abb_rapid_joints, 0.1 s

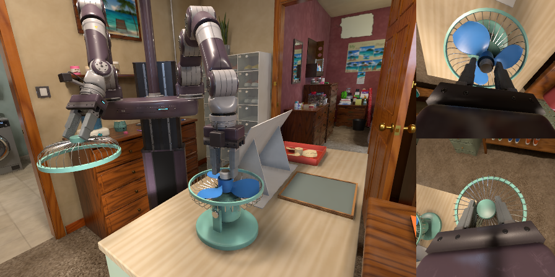R joints -22 -10 63 97 -102 23 -48, 467 -119 279, 62 -16 -77, -25 -97 0, 42. L joints 12 48 19 71 0 41 -45, 538 288 176, 1 0 -100, 54 84 1, 42. Torso joints 882. Base. Camera 1057 235 407, -96 2 -26, 4 100 -5
T_ROB_R: MoveAbsJ [-21.5,-9.5,62.8,97.2,-101.7,22.6,-48.2], vmax, fine, tool0;
T_ROB_R: g_MoveTo 41.8;
T_ROB_L: MoveAbsJ [11.7,48.4,19.0,71.1,0.0,41.0,-44.5], vmax, fine, tool0;
T_ROB_L: g_MoveTo 42.4;
Set_torso [882.3];
Set_base [0.0,0.0,0.0];

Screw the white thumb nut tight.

T_ROB_R: MoveAbsJ [-21.6,-9.5,62.8,97.2,-101.7,22.6,-48.2], vmax, fine, tool0;
T_ROB_R: g_MoveTo 31.7;
T_ROB_L: MoveAbsJ [11.9,48.4,19.2,70.9,0.5,41.0,-18.1], vmax, fine, tool0;
Set_base [-0.1,0.0,0.0];
